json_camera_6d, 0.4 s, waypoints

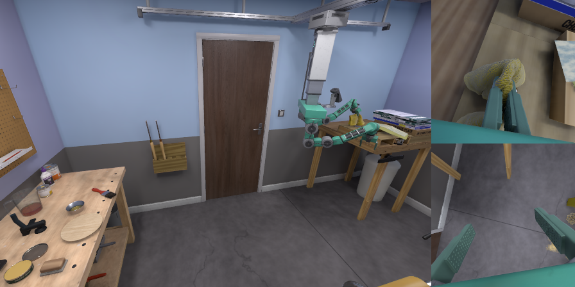R 1488 31 1831, 30 74 60, 66 29 -69, 104. L 1827 -353 2402, 63 62 47, 30 37 -88, 6. Base. Camera 1989, 0 -92 -40
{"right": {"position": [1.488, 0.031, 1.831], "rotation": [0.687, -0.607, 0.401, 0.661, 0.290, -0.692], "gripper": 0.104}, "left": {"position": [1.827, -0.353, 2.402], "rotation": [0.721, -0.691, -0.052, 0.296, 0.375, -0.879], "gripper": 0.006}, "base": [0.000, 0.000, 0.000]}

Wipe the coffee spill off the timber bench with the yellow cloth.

{"right": {"position": [1.487, 0.031, 1.831], "rotation": [0.686, -0.607, 0.400, 0.661, 0.291, -0.692], "gripper": 0.104}, "left": {"position": [1.836, -0.267, 2.416], "rotation": [0.722, -0.689, -0.061, 0.282, 0.374, -0.884], "gripper": 0.005}, "base": [0.000, 0.000, 0.000]}
